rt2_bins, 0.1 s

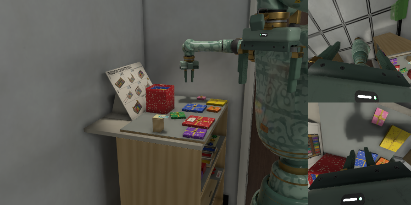R 292 -681 160, 0 0 -100, -100 4 0, 28. L 379 379 368, 1 0 -100, 50 -86 0, 110. Base. Camera 700 948 502, -11 -95 -28, -99 12 -3

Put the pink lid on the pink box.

0 117 122 121 128 128 113 190 128 128 128 128 128 128 0 128 128 128
